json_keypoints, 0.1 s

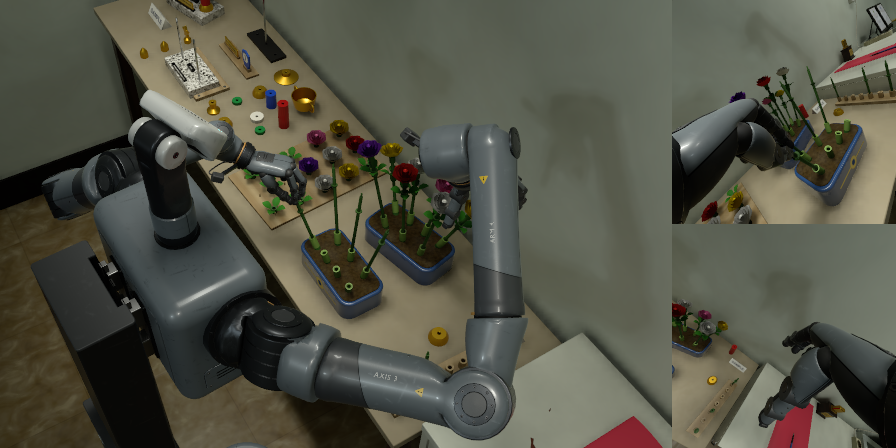R 500 -175 1366, 0 0 -100, 100 0 0, 96, tips 17 -13 122, 29 106 124, 6 107 125, -18 107 121. L 441 323 971, 23 -40 -89, -72 54 -43, 0, tips 17 -39 123, 24 -50 124, 6 -55 124, -14 -43 56. Base. Camera -193 -765 2333, 37 54 -76, 83 -56 1
{"right": {"points": [500.0, -175.4, 1486.0, 441.9, -175.3, 1366.0, 557.9, -175.3, 1365.9], "thumb": [16.8, -12.7, 121.9], "index": [29.1, 105.9, 123.5], "middle": [5.6, 107.0, 124.6], "ring": [-18.0, 106.8, 121.1]}, "left": {"points": [413.3, 370.6, 1077.4, 433.6, 328.0, 966.6, 448.1, 317.1, 975.3], "thumb": [16.6, -39.4, 123.2], "index": [23.7, -49.8, 124.0], "middle": [5.6, -55.2, 124.2], "ring": [-13.6, -43.2, 56.2]}, "base": [0.0, 0.0, 0.000]}

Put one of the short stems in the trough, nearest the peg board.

{"left": {"points": [413.5, 369.1, 1073.3, 433.9, 326.6, 962.5, 448.3, 315.8, 971.1], "thumb": [16.6, -44.8, 121.8], "index": [23.7, -48.9, 123.7], "middle": [5.6, -49.4, 121.4], "ring": [-13.5, -43.3, 56.3]}}
